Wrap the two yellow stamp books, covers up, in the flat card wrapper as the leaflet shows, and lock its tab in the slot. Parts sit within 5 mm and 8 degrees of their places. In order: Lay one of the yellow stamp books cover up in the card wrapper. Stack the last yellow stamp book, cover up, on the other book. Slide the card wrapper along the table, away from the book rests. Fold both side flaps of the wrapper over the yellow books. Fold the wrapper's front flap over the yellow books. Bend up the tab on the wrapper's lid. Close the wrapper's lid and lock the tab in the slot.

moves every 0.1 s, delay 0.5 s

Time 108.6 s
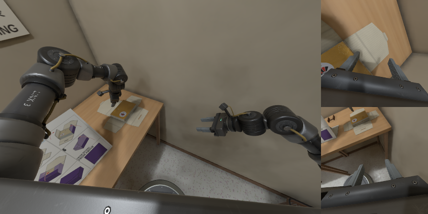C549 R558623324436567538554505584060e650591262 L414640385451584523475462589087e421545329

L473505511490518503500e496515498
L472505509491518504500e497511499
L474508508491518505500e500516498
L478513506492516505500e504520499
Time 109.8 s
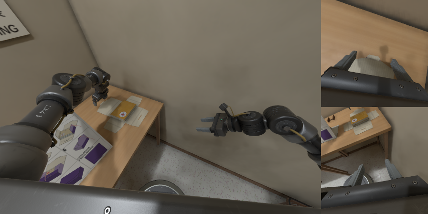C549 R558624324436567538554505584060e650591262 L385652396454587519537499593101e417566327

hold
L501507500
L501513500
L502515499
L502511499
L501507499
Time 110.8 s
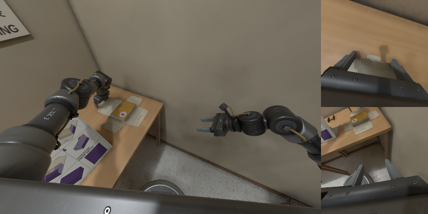C549 R558624324436567538554505584060e650591262 L385657396454587520539499592100e420572327

L526501507500508499500
L533502506500510499500
R501500500 L537501505500512499500
L540501501500512499500
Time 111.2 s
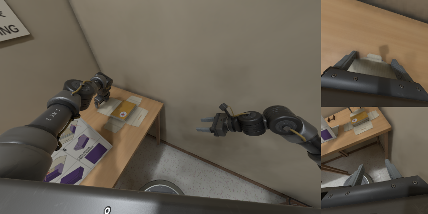C549 R558624324436567538554505584060e650591263 L386659396454586520539500592101e422573327

R500500500 L539501496499510499500e492494499
L536501489499507499500e491494499
L531501484500505499500
L527501480
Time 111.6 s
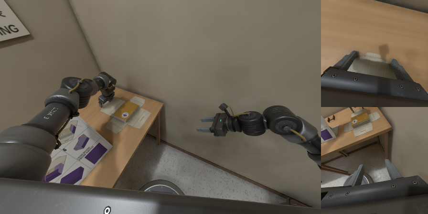C549 R558624324436567538554505584060e650591262 L395659399456586525549500587100e421571328

L521501478500500500500
L517502479
R499500501 L513501482499498499500
R494499505 L508502486
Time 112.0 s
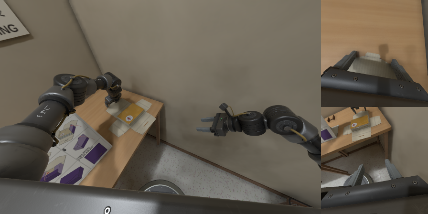C549 R558623324436567538554505584060e650591262 L410658397460586530560500580101e418567327

R488499510 L505501490499498499500
R480500517 L501500495
R474503523 L499497500
R466506529 L497490502
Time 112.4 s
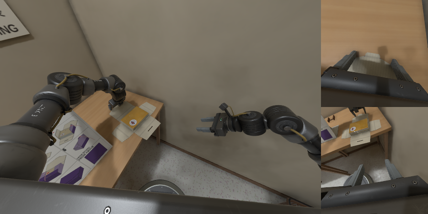C549 R558623324436566538554505584060e650591263 L417658389459586531561500579100e415565327

R461508532 L497482501
R457510534 L502475488497500495500
R456511536 L509472474494500490493
R456511536 L514475460493500489500e471472491
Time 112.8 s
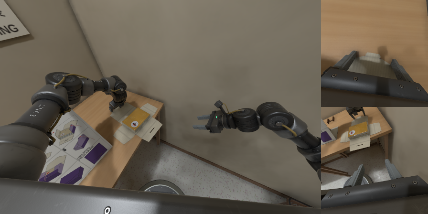C549 R553623329435566538554505584060e647593268 L419658386460586530559500581101e414565327

R456512536 L518482452493500490487
R457513537 L519488447494500491500e480474491
R458514537 L519493447494500492495e483479492
R457515537 L519496446494500492500e485483492
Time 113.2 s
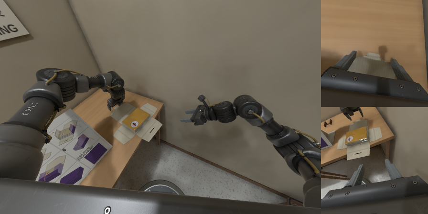C549 R537627342435567537554505584060e632599282 L420651383463589528559499581100e411560326

R457515537 L519499446495500492495e488487493
R457517537 L519501445495500492500e488491493
R458517536 L520503446494500492496
R460519534 L519506449494500492500
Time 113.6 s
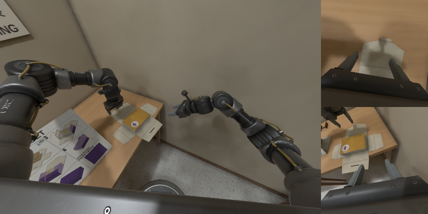C549 R520632356435567537554505584060e615603295 L427644365475595521560498580083e401551322

R464519532 L517509454494500492500
R470519527 L514512461494500492500
R477518522 L512514470494500492500
R485516515 L508514481495500493500
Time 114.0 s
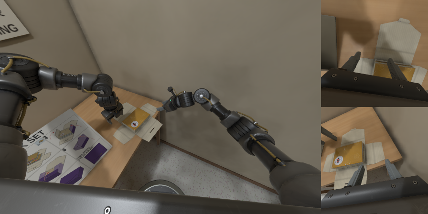C549 R503638370435567537554505584060e596603304 L434644345485598515560496580074e395545320

R491514509500502500500 L505513489497500494500
R497509504 L503509495
R499504501
R501500500501500500500
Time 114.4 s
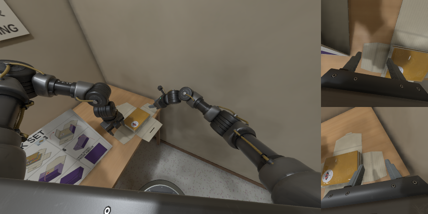C549 R489645382435567537553505584060e577599309 L441647328496600508559496580073e391549317

L500500500499500500500
R501500500
hold
hold
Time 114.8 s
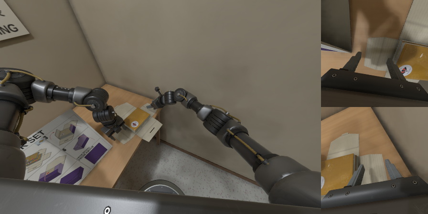C549 R486650385436567538555505583060e569598311 L443652324502600504559495581073e388554315

R499504500 L501504500
R499509501500499500500 L503509500500499500500
R498514501500498500500 L504514501500498500500
R498515501500498500500 L504515501500498500500
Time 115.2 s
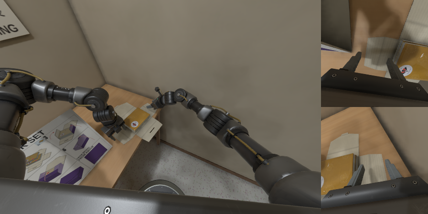C549 R486650385436567538555504584060e569598310 L442652324502600503559496581073e388554315

R497513500 L503513501
R499510500500499500500 L502510501500499500500
R499506500 L502506500e504502502
R500504501 L501504500
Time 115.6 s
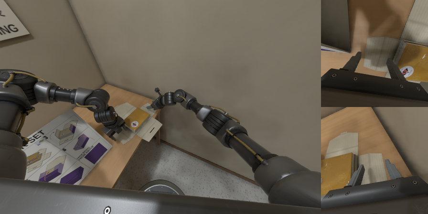C549 R485652385436567538554504584060e568598310 L443654324502600503558496581073e388555315

R499502500
hold
hold
R498501498 L502501502
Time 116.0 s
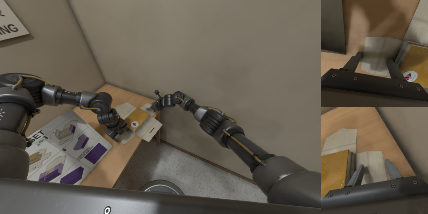C549 R485657385435567537552504585060e565598310 L444659324502600503557496582073e390559316

R497501497 L503500503
R496500495 L504500505
R496500495 L504500505
R497499495 L503499504
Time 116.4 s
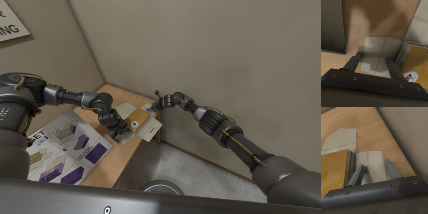C549 R484658386435566537552504585060e564598310 L444660325502600503557497582074e391559317

R496498496 L503497504
R496494496 L503494504
R496490496 L504490504
R496487495 L504486505
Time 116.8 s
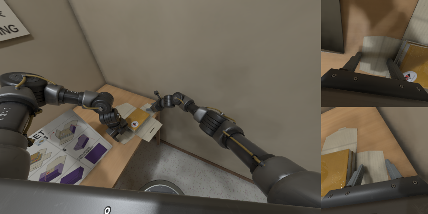C549 R484658385435567537553504585061e564599310 L445659325502600503557497582075e392559317

R495486494 L505484506
R494485492 L505483508
R494487492 L505486508
R497498497 L503496504
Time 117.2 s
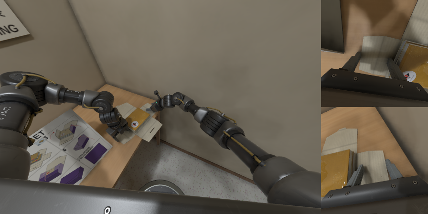C549 R484657384436567538553503585062e565599309 L445659325501600502557498582076e392558317

R502509503 L498509497
R504515507 L495516493
R504515506 L495516493
R504512506 L496512494
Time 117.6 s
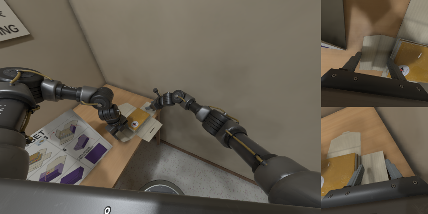C549 R483651383436567538553503585061e568598310 L446653327502600502557497582075e392555318

R505508505 L496508494
R503505503 L498505496
R500504500 L500504499
R497502497 L502502503
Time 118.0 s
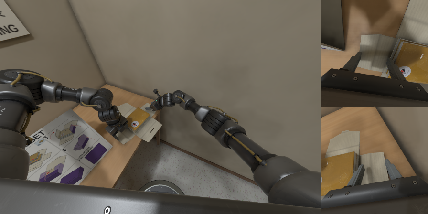C549 R483654384435567536552504585060e567598310 L445656326502600503557496582073e392556317

R496500494 L504500506
R497500495 L504499506
R498499497 L503498504
R498496497499499500500 L503495504502500499500
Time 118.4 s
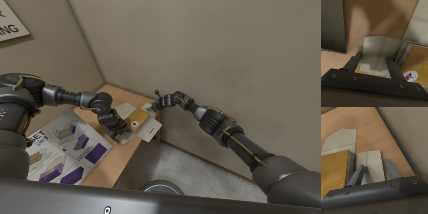C549 R484657386435567536552504585060e564597310 L444659324502600503557496582073e390559316

R498493497498497501500 L503492503e498493500
R499489497497496502500 L503489504503499498500e496490499
R499487496496495503500 L503486504504500497500
R499484495495494503500 L503483505505500496500
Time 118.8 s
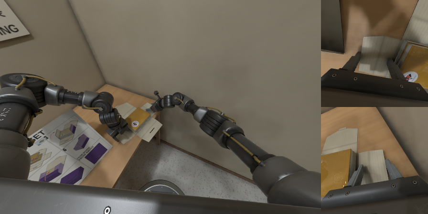C549 R484658384435567537553504585061e565599310 L445659325502600503557497582075e391559317

R499483495495493503500 L503482504505500496500
R498488496 L503488503504500498500
hold
L501499501
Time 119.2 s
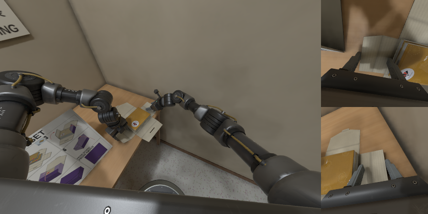C549 R483654384433566534550507586061e565597311 L445656326503600505556494583075e391557317

hold
hold
R500498499499499501500 L501499501
R499492496497497502500 L502492503502500498500
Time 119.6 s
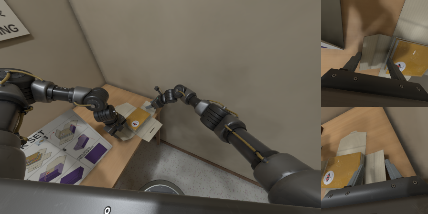C549 R483649382429566525544513589060e565592314 L446651327507599510556488582074e388554315

R498485493495494503500 L504484507505500496500
R498480489494492504500 L505479510506500495500
R497479486494492505500 L506479512506500496500
R497482485496494503500 L506482513504500498500
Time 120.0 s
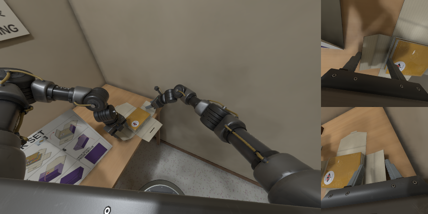C549 R483649382429566525544513589060e565592313 L446651327507599510556488582074e388554315

R496486484e510508497 L506485515
R496488482 L506487517
R495489481 L507489518
R495490481 L507491518
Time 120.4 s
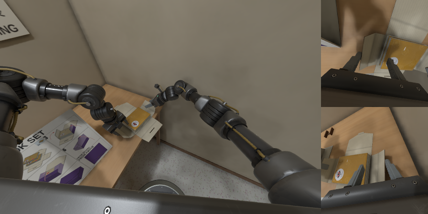C549 R482643379425564515536520591060e563587315 L448645330511598516555480581074e385551313

R493492480 L508493519
R493495480 L508495519e509494506
R491497480 L509496519e511494507
R490499481 L510498518e513498508
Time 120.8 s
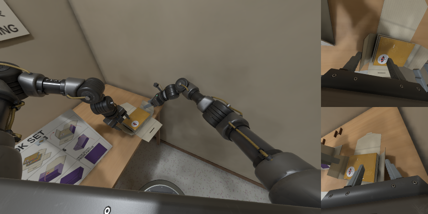C549 R481638373423563511532523592060e567589315 L450639336512598518555478580074e386548314

R489500482 L512500518e513499508
R489502484 L511502516
R490503486 L510503514
R491505488 L509505512
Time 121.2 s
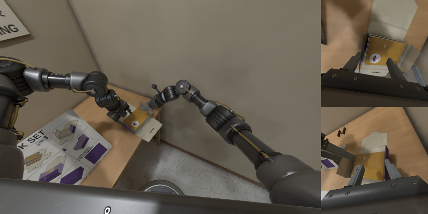C549 R478635365423563511532523592060e571594312 L453636343512598518555478580074e390545316

R492508489 L507508511
R493511490 L506511509
R495512491 L505512508
R496513493 L504514506498500501500
